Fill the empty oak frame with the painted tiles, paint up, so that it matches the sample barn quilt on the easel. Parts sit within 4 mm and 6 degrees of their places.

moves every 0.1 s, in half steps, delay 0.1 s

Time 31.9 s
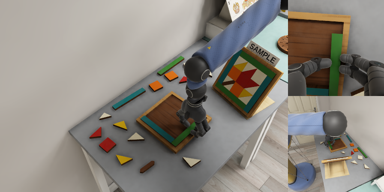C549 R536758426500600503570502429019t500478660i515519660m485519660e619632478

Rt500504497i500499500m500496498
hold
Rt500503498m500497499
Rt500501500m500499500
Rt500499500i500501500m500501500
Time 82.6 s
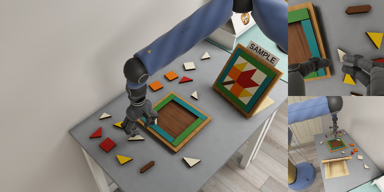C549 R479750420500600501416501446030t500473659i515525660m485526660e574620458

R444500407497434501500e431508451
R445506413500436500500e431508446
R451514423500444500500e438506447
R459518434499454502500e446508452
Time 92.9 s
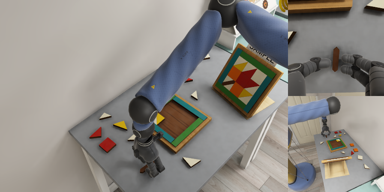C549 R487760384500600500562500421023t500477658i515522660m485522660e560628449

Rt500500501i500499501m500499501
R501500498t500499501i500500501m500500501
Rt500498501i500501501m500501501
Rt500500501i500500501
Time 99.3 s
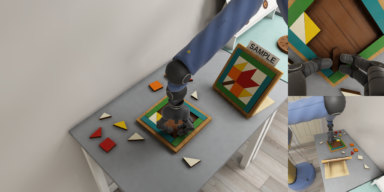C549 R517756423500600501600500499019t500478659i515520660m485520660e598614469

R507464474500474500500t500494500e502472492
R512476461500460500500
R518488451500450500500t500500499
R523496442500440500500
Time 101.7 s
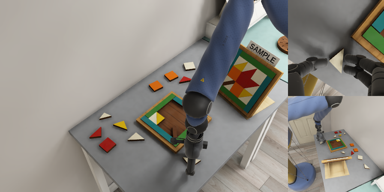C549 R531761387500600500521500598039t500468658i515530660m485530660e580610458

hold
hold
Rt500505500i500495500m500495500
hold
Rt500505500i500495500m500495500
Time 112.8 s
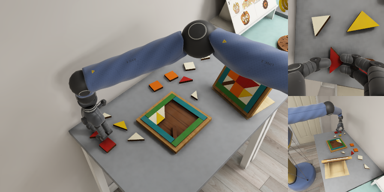C549 R431760426499600501578501437021t500476659i515519661m485519661e536639427

R544462511500490500500
R569458520500484500500
R590460527500478500500
R605474533499476497500
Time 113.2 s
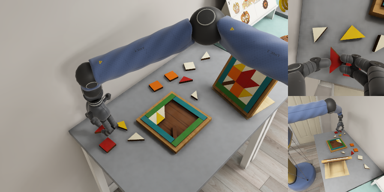C549 R440753429499600501582502443021t500476659i515519661m485519661e545631436

R614490533499474497500e583470569
R619498533499472497500e592474569
R619498533498472499500e593474563
R619498536498472499500e593480558
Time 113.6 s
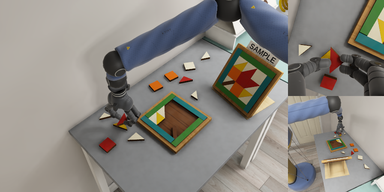C549 R464750436499600502592502461021t500476659i515519661m485519661e565622453

R618498535499472497500e593480551
R618500535499472497500
R617502532499472497500
R600510530499478497500
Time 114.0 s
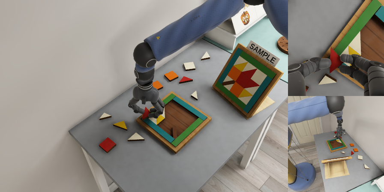C549 R491750445499600501598502481021t500476659i515519661m485519661e588616465

R583516523499482497500
R560516515499486497500
R541508509500490500500
R520502504500494500500
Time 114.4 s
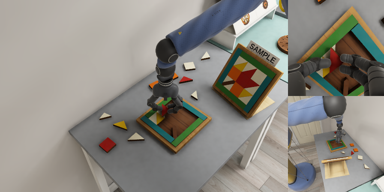C549 R509753451499600501600501496021t500476659i515519661m485519661e604616471

hold
hold
hold
R499500497499502497500
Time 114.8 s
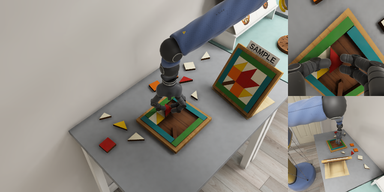C549 R512754452499600501600501499021t500476659i515519661m485519661e606616472

R498502499e492500498
R498506499
R501508498
R501508498
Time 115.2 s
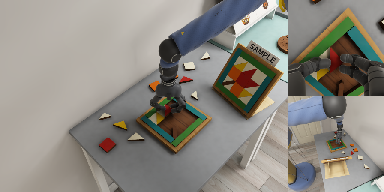C549 R512755452500600500600500498021t500476659i515519661m485519661e605616472

R499506497
hold
R499498497
hold
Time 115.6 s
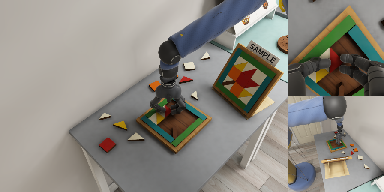C549 R512757452500600500600500498021t500476659i515519661m485519661e604617472

R499498497
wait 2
Rt500503499i500497498m500497498
Rt500501500i500499500m500499500
Rt500499500i500501500m500501500
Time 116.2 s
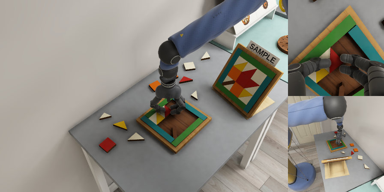C549 R512757452500600500600500498021t500476659i515519661m485519661e604617472

Rt500498499i500503500m500503500
Rt500496500i500504500m500504500
Rt500498500i500505500m500505500
Ri500503500m500503500
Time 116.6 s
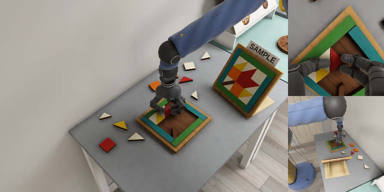C549 R512757452500600500600500498026t500473659i515522661m485522661e604617472

Rt500501500
Ri500500499m500500499
R499496497
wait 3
R501486498t500498500i500502500m500502500
R504474500
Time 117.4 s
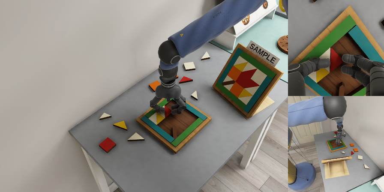C549 R511757452500600500600500498027t500474659i515524660m485524660e604617472

R517466511
R534464525500498500500
R557474542
R572490556e574494518
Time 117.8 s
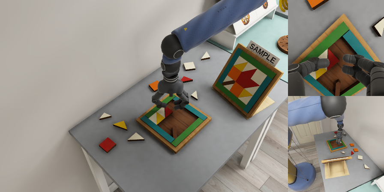C549 R515751455500600500600500498031t500472659i515526660m485526660e610613473

R584500567502498501500e582500517
R588504569e591510518
R581512560e589542521
R566516550e574546518
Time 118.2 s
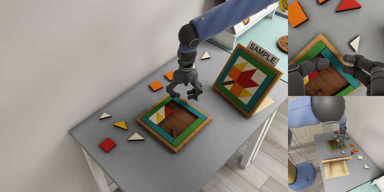C549 R533751470499600501600501500031t500472659i515526660m485526660e630613477

R549516539501498498500
R532508525
R516502509
hold
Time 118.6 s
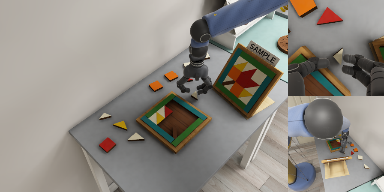C549 R545754479500600501600500501031t500472659i515526660m485526660e642619479

hold
hold
R499508497500502500500
R499520497
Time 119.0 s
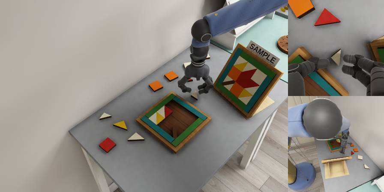C549 R545754479500600501600500501031t500472659i515526660m485526660e643619479

R499524497
R499520497e503532506
R501514498e508536507
R504512497e506532506
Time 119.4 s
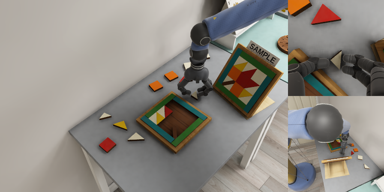C549 R545759479500600501600500500031t500472659i515526660m485526660e642623480

Re501518503
hold
hold
R499496497
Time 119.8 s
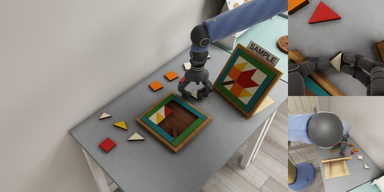C549 R546761479500600501600500500031t500472659i515526660m485526660e643627481

Rt500506500i500496500m500496500
Ri500495500m500495500
Rt500506500i500495500m500495500
Ri500495500m500495500
Rt500498499i500499500m500499500
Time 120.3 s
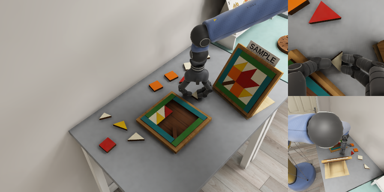C549 R545761479500600501600500500022t500477659i515522660m485522660e643627481

Rt500500498i500499499m500499499
Rt500502497i500498498m500498498
Rt500502499i500499499m500499499
Rt500503499i500497499m500497499
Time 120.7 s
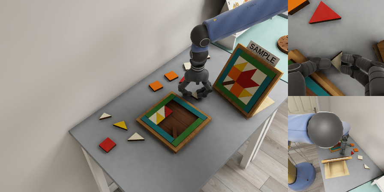C549 R545761479500600501600500500022t500477658i515521660m485521660e643627481

hold
hold
R499488497t500504499
R499476497500502500500
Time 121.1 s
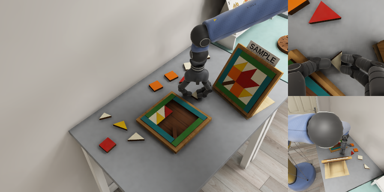C549 R546761479500600501600500500022t500476658i515520660m485520660e643627481

R497466489500514500500
R493462480500528500500
R489458471501542498500
R485460465501554498500
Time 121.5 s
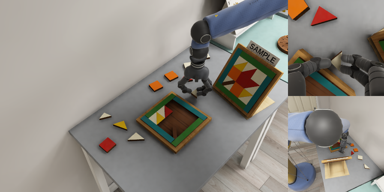C549 R544754477500600501599500485021t500477659i515521660m485521660e644624480

R484474459500564500500
R482490454500570500500e479508500
R483498452499572497500
R480496453498572499500
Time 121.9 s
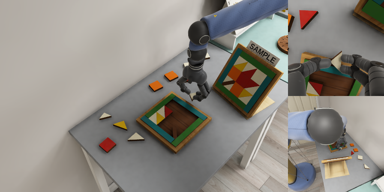C549 R541750468500600501579501439021t500477659i515521660m485521660e641624480

R480498453500574500500
R482496454500574500500e475516500
R483498452498572499500e470500497
R481498451498572499500e463484493
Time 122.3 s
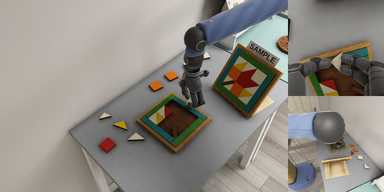C549 R537750458501600501535500406021t500477659i515521660m485521660e636627480

R481496451501572498500e466490495
R483496452501574498500e470508497
R482498454500572500500e479516500
R484498455500572500500e476512498
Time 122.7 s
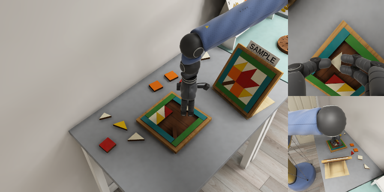C549 R533750448501600501480501402021t500477659i515521660m485521660e628625479

R482498454498574499500e464490491
R480496453498572499500e468484492
R481496451500572500500e473504494
R483498452500574500500e476520498
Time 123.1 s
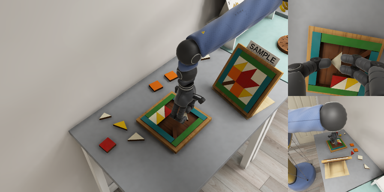C549 R529750438501600499431500428021t500477659i515521660m485521660e621624477

R482500454500572500500e473526499
R482504454500572500500e467506493
R485510460500562500500e466488488
R488514464500552500500e471498491
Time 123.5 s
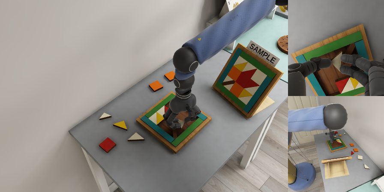C549 R525751428501600499403501475021t500477659i515521660m485521660e614626476

R491512475500538500500
R494508483498526499500
R498502492499512502500
R500500496499504502500
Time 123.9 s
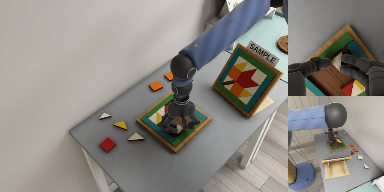C549 R523754424501600499400501501021t500477659i515521660m485521660e608627475

hold
hold
R500500496503500499500
R501504494
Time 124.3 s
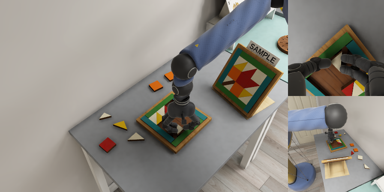C549 R523754424500600499400500501021t500477659i515521660m485521660e609627475

R501502494503500499500
R502500496
R501502498
R499506497
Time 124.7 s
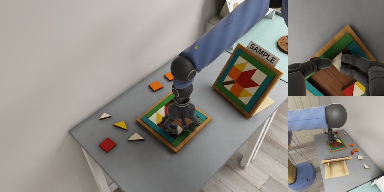C549 R523755423501600500400501501021t500477659i515521660m485521660e608628475

R499508497
R500506496
R499502493t500504497i500498500m500497500
R498498492
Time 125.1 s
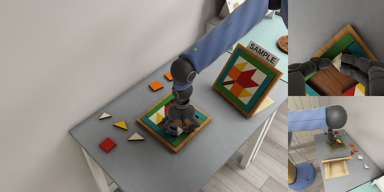C549 R523757423501600500400501501021t500477659i515521660m485521660e607629475

R498498492
hold
hold
hold
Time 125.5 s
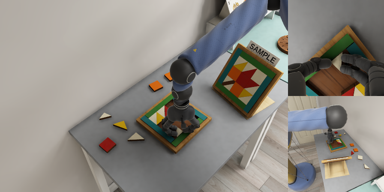C549 R523757422501600500400501501021t500478658i515521661m485521661e606629475

Rt500502499i500498499m500498499
Rt500499500i500499500m500499500
Rt500498500i500502500m500502500
Rt500497500i500503500m500503500
Ri500504500m500504500
hold
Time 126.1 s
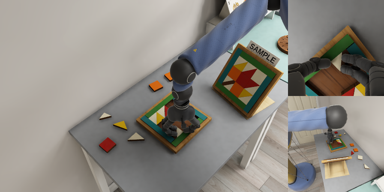C549 R523757422501600500400501501026t500475658i515524661m485524661e606629475

hold
hold
Rm500501500
hold
R499496497
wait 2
R501498498m500499499
Rt500500501i500499499
R499492497
R499482497
